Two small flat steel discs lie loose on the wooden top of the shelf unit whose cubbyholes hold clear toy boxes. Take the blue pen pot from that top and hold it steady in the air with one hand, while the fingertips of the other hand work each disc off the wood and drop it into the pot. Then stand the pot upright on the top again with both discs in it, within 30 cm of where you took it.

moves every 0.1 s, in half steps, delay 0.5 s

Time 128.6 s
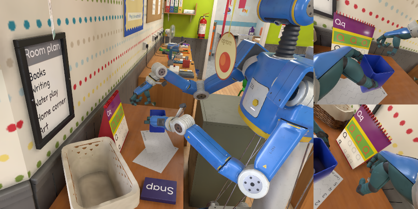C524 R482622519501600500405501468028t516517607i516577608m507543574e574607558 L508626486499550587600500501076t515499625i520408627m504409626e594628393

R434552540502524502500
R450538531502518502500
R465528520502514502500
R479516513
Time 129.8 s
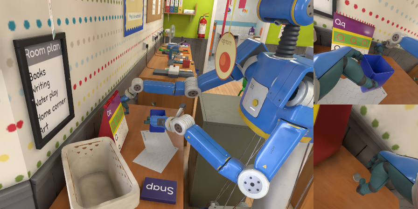C524 R451648539500600500400500505028t516517607i516577608m507543574e558598544 L508626486499550587600500501075t515499625i521408626m504409626e594628393

R502546498 Lt499483501
R504540500
R504526498
R504512498
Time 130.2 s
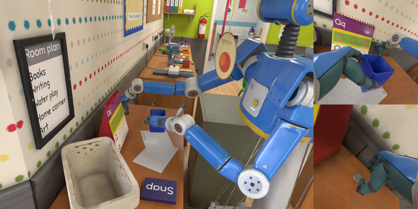C524 R451650539500600500400500505028t516517607i516577608m507543574e558598544 L508625486499550587600500501075t515499625i521408626m504409626e594628393

R502506498
hold
hold
hold
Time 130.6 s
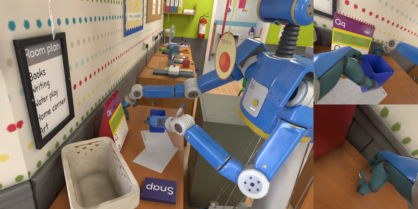C524 R451658539500600500400500505028t516517607i516577608m507543574e557599542 L508626486499550587600500501075t515499625i521408626m504409626e594628393

R504500500t500506500i500495500
hold
Ri501495500
Ri501495500
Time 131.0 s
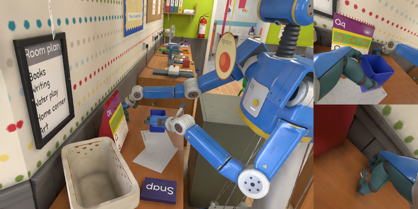C524 R451660539500600500400500505028t516517607i516576608m507543574e557599541 L508625486499550587600500501075t515499625i521408626m504409626e594628393

Ri501495501
Rt500498500i500495501
Rt500496500i500495501
Ri500495500
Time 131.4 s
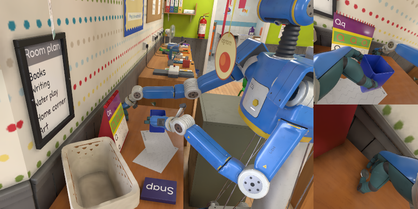C524 R451660539500600500400500505021t516522607i517572607m507543574e557599541 L508626486499550587600500501075t515499625i521408626m504409626e594628393

Ri501495500
R504500500i501495500
Rt500501500i500499500
Rt500504499i500499499m500500499
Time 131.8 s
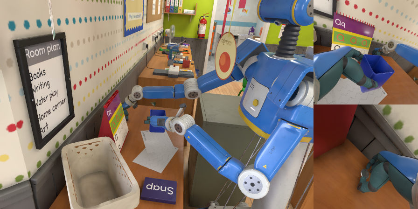C524 R451660539500600500400500505018t516522607i517566608m507543574e557599541 L508625486499550587600500501075t515499625i521408626m504409626e594628393

Rt500505499i500498499m500500497
hold
Ri501496498m500500497
Rt500502499m500500497
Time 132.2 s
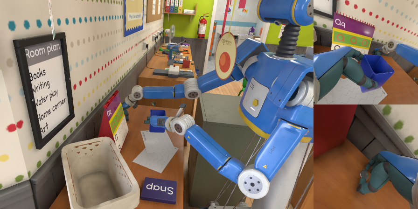C524 R451660539500600500400500505018t516519607i518562608m507543574e557599541 L508625486499550587600500501075t515499625i521408626m504409626e594628393

hold
Rm500500497
hold
R502496500m500500497
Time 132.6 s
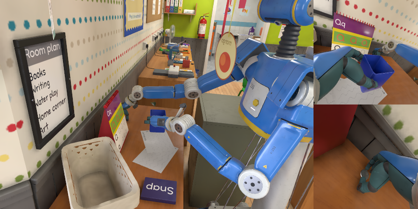C524 R451660539500600500400500505017t517522607i518564608m507543571e557599541 L508625486499550587600500501075t515499625i521408626m504409626e594628393

R502490500
R502482500
R504468498
R508454496500498502500 Lt501483501i501505501m500514499
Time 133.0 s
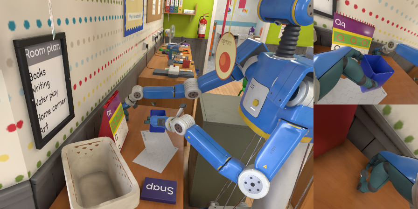C524 R451660539500600500400500505017t517522607i518564608m507544567e557599541 L508625486499550587600500501075t515499625i521408626m504409626e594628393

R523440485500492502500
R540432472500486500500
R560428458500482500500
R573426450500478500500
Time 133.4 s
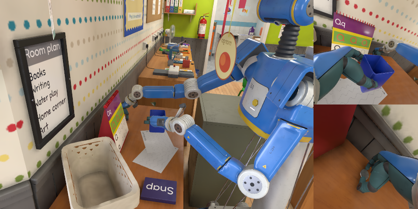C524 R451658539500600500400500505017t517522607i518564608m507544565e558599541 L508626486499550587600500501075t515499625i521408626m504409626e594628393

R581426445500474500500
R581424445500472498500
R581424443500474498500
R581424443498474498500
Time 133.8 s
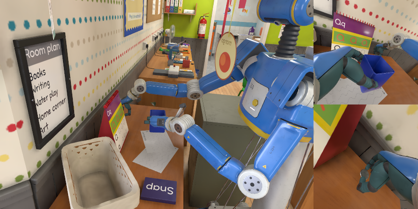C524 R456647536500600500400500499017t517522607i518564608m507544565e562602546 L508626486499550587600500501075t515500625i521409627m504410626e594628393

R581426443498474498500
R581426443500472498500
R581432437500470498500
R582440429500468500500
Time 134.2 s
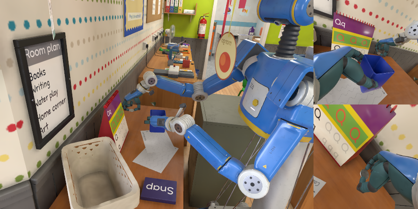C524 R471633526499600501402499482017t517522607i518564608m507544565e571607553 L508625486499550587600500501075t515500625i521409627m504410626e594628393

R579460419500466498500
R573478412500466498500
R562500422498472498500
R549516439498480500500
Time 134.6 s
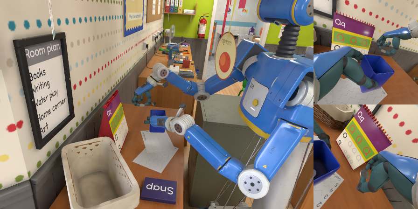C524 R487619515499600501406500465017t517522607i518564608m507544565e575608557 L508626486499550587600500501075t515500625i521409627m504410626e594628393

R532522464
R519518481500496500500
R510510491
R506502496
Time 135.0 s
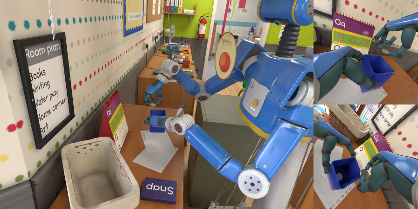C524 R502613499499600501417500445017t517522607i518564608m507544565e575609556 L508625486499550587600500501075t515500625i521409627m504410626e594628393

hold
hold
Rt499501499i500498499
Rt499500500i500499500
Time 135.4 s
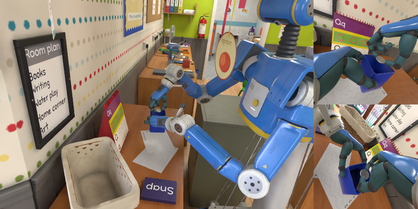C524 R508617493499600500420500440017t517522607i518564608m507544565e578612555 L508625486499550587600500501075t515500625i521409627m504410626e594628393

Rt500498500i500502500
Rt499495500i500505500
Rt500496500i499508500m500500501
Rt500501500m500500505
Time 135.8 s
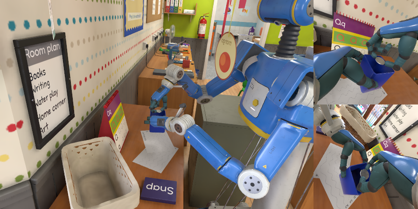C524 R508617493500600500420500439017t517522607i518564608m507544565e579612554 L508626486499550587600500501075t515500625i521409627m504410626e594628393

Rm500500506
Rt500503499m500500506
R504492504500502500500t499492505i498512508m500500504
R507480514500508500500t499489508i499510507
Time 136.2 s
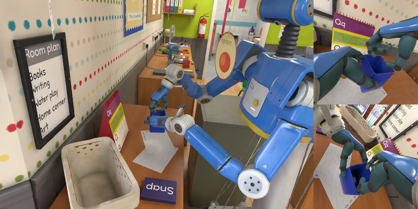C524 R508617493500600500420500439022t516519607i518567608m507544565e578612554 L508626486499550587600500501075t515500625i521409627m504410626e594628393

R512468529500516500500i499509506m499500502 Lt501483500i499505500
R517462545500522500500t499496504
R519462559500528500500t498499502m500500501 L504496492
R524466569500532498500t500500501 L507498482
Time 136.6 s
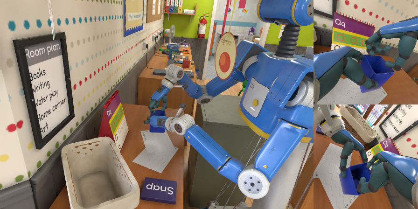C524 R508617493500600500420500440023t516520607i517572608m507543572e578612554 L508626486499550587600500501075t515500625i521409627m504410626e594628393

R524470571500532498500 L510498461
R522474563500528500500 L515500441
R519478551502522500500 L519500419
R514482535502516500500 L523502405
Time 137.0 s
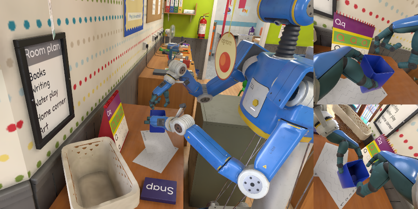C524 R510611500500600500414500449039t515510615i515584617m506543574e579611557 L508626486499550587600500501075t515500625i521409626m503410626e594628393

R509488520502510500500 L524502394500498500500
L524502390t499483501
R502496500 L526502392
L526502392
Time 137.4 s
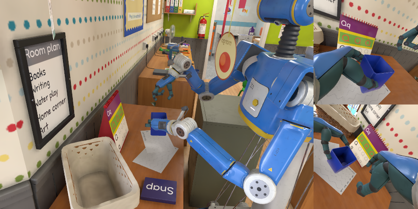C524 R514606513500600499405500468039t515510616i515584617m506543574e584610563 L510626478499550587600500501075t516500625i521409626m503410626e596627387

L526504392
L524504392
L524512398
L523526405500498502500
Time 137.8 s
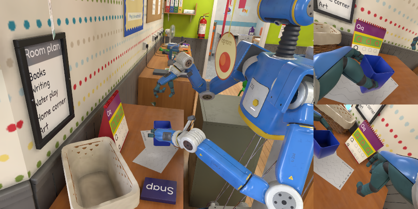C524 R515605517500600500404500474039t515510616i515584617m506543574e586610565 L514627457498550587600500502075t515500625i521409626m503410626e605624371

L518542425
L512552457
L503548486
L502538500
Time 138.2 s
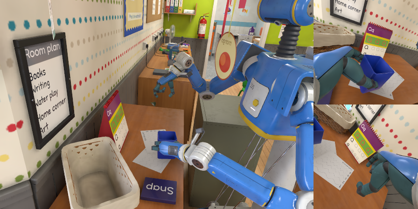C524 R515605517500600500404500473039t515510616i515584617m506543574e586610565 L519628436498550587600500502075t515500625i521409626m503410626e615614354

L502524502
L502512502
L502506502
hold
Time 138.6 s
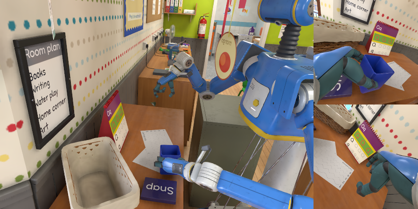C524 R515604517500600500404500473039t515510616i515584617m506543574e586610565 L522637423497550587600501503075t515500625i521409626m503410626e622607346

hold
hold
hold
R502498502
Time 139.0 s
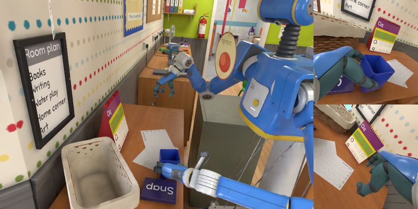C524 R515605517500600500404500473039t515510616i515584617m506543574e586610565 L522642423497550587600501503075t515500625i521409626m504410626e623609348

R502498504
R500500504
hold
hold
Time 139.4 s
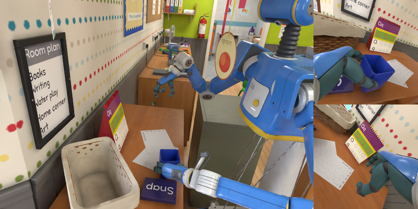C524 R515605517500600500404500473039t515510616i515584617m506543574e586610565 L522642423497550587600501503075t515500625i521409626m504410626e623610349

hold
Lt499487501i500503501m501510499
Lt500496500i500501500m500503500
Lt500501500i500499500m500499500
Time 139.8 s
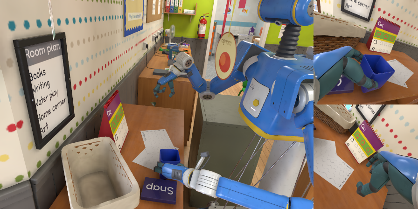C524 R515605517500600500404500473039t515510616i515584617m506543574e586610565 L522642423497550587600501503075t515500625i521409626m504410626e623610349

Lt500503500i500497500m500497500
Lt500505500i500496500m500495500
Lt500508499i500492499m500488499
Lt500507499m500490499
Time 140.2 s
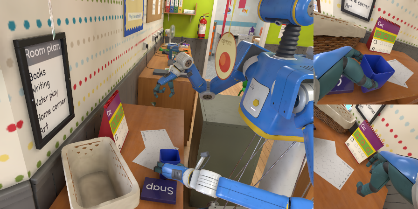C524 R515605517500600500404500473039t515510616i515584617m506543574e586610565 L522642423497550587600501503076t515500625i521409627m504410626e623610349

Lt500503499i500495499m500495499
L502496498t500503499i500494498m500495499
L501492490i500495499m500496500
L503484480
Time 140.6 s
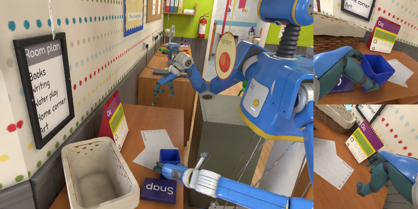C524 R515605517500600500404500473039t515510616i515584617m506543574e586610565 L522643424497550587600500503085t515505624i521405626m504405626e623610349

L504474464
L503464450
L503446442
L503430444
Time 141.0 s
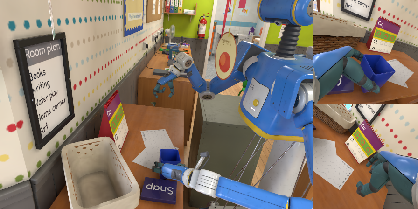C524 R515605517500600500404500473039t515510616i515584617m506543574e586610565 L522642423497550587600500503096t515511623i521396625m504395625e623610348

L503424454
L504432466
L503448478
L503464484e499474484
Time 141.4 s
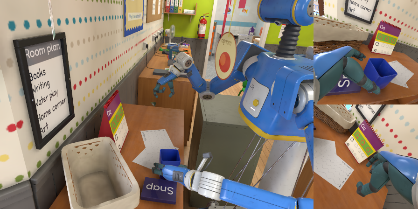C524 R515605517500600500404500473039t515510616i515584617m506543574e586610565 L522637415497550587600500503096t515512623i521394624m504393625e625606345

L504480494e497484490
L502490498e498494496
hold
hold
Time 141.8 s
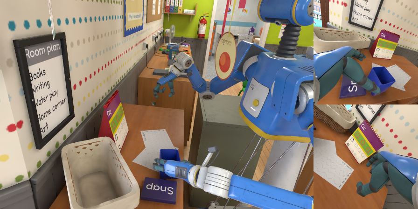C524 R515605517500600500404500473039t515510616i515584617m506543574e586610565 L523624407497550586600501503096t515512623i521394624m504393625e627598340

L502498502
hold
hold
L502498502
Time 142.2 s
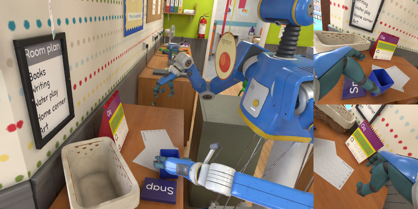C524 R515605517500600500404500473039t515510616i515584617m506543574e586610565 L523621405497550587600500503096t515512623i521394624m504393625e627595337

L502498504
hold
hold
hold
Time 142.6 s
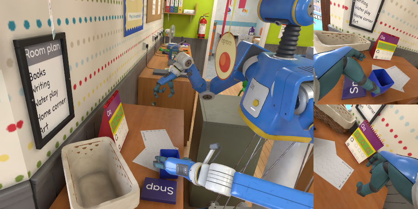C524 R515605517500600500404500473039t515510616i515584617m506543574e586610565 L523621405497550587600500503096t515512623i521394624m504393625e627595338

hold
hold
hold
hold
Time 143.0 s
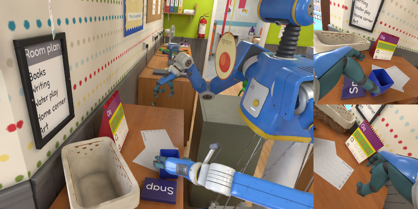C524 R515605517500600500404500473039t515510616i515584617m506543574e586610565 L523621405497550587600500503096t515512623i521394624m504393625e627595338

hold
hold
hold
hold
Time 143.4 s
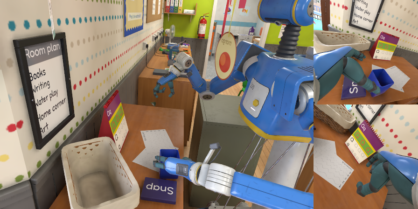C524 R515605517500600500404500473039t515510616i515584617m506543574e586610565 L523621405497550587600500503096t515512623i521394624m504393625e627595338

hold
hold
hold
hold
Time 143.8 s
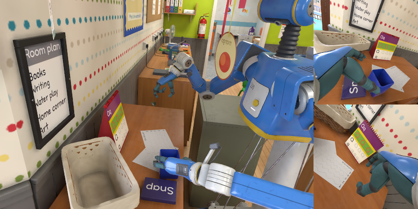C524 R515605517500600500404500473039t515510616i515584617m506543574e586610565 L523621405497550587600500503096t515512623i521394624m504393625e627595338

hold
hold
hold
hold
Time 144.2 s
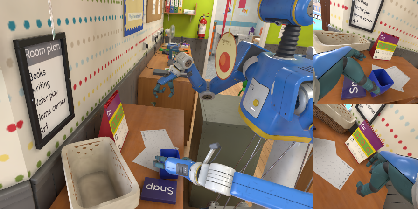C524 R515605517500600500404500473039t515510616i515584617m506543574e586610565 L523621405497550587600500503096t515512623i521394624m504393625e627595338

hold
hold
hold
hold
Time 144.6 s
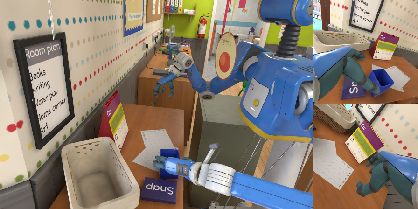C524 R515605517500600500404500473039t515510616i515584617m506543574e586610565 L523621405497550587600500503096t515512623i521394624m504393625e627595338

hold
hold
hold
hold
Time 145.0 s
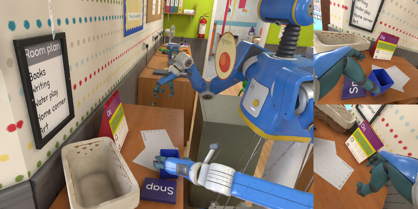C524 R515605517500600500404500473039t515510616i515584617m506543574e586610565 L523621405497550587600500503096t515512623i521394624m504393625e627595338

hold
hold
hold
hold
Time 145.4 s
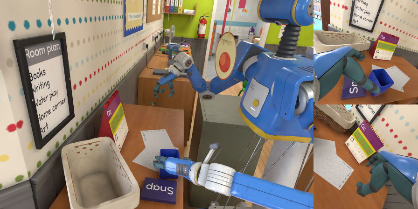C524 R515605517500600500404500473039t515510616i515584617m506543574e586610565 L523621405497550587600500503096t515512623i521394624m504393625e627595338

hold
hold
hold
hold
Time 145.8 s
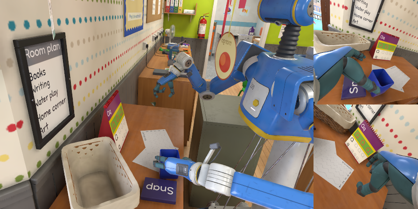C524 R515605517500600500404500473039t515510616i515584617m506543574e586610565 L523621405497550587600500503096t515512623i521394624m504393625e627595338

hold
hold
hold
hold
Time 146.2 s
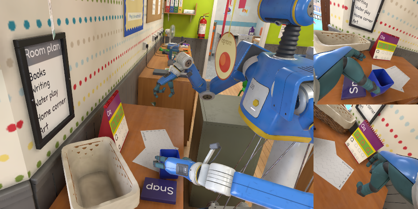C524 R515605517500600500404500473039t515510616i515584617m506543574e586610565 L523621405497550587600500503096t515512623i521394624m504393625e627595338

done
